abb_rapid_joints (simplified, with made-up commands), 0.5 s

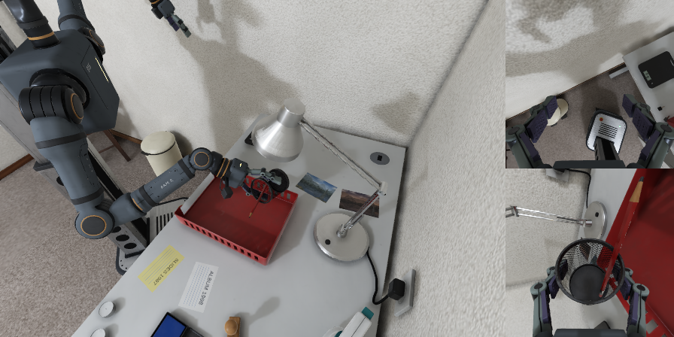R joints -8 30 118 -12 -60 -48, 553 -394 143, 78 -40 -48, -47 13 -87, 77. L joints 19 125 130 107 -69 -123, 424 344 402, 41 15 -90, 34 -94 0, 106. Torso joints 657. Camera 403 -836 734, 15 67 -73, 95 -29 -7
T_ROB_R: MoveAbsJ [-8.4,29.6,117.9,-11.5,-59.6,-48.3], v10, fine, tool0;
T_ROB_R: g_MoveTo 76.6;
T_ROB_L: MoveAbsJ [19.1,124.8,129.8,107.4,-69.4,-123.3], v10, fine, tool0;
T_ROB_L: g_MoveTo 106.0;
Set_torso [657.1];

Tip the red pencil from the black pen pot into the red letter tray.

T_ROB_R: MoveAbsJ [-10.9,26.5,114.2,-19.8,-51.0,-18.9], v80, fine, tool0;
T_ROB_R: g_MoveTo 70.8;
T_ROB_L: MoveAbsJ [19.1,124.7,129.8,107.3,-69.4,-123.3], v10, fine, tool0;
